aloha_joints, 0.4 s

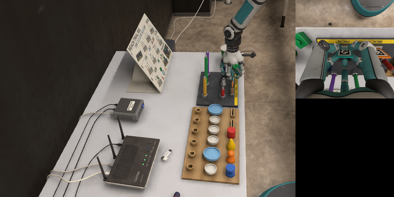R joints 42 44 104 -3 32 -75, 441 -348 64, -3 -1 -100, 81 59 -3, 35, tips 0 -28 146, 26 -9 145, 15 21 146, -14 19 145, -25 -7 146. Torso joints 822. Base. Camera 464 1168 1087, 22 -76 -61, -97 -20 -10
[0.728, 0.770, 1.822, -0.052, 0.565, -1.313, 0.22, 0.000, -0.028, 0.146, 0.026, -0.009, 0.145, 0.015, 0.021, 0.146, -0.014, 0.019, 0.145, -0.025, -0.007, 0.146, 0.822, 0.000, 0.000, 0.000]

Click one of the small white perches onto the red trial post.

[0.725, 0.729, 1.837, -0.051, 0.590, -1.313, 0.25, 0.000, -0.028, 0.147, 0.027, -0.009, 0.146, 0.017, 0.022, 0.147, -0.017, 0.022, 0.147, -0.027, -0.009, 0.147, 0.822, 0.000, 0.000, 0.000]
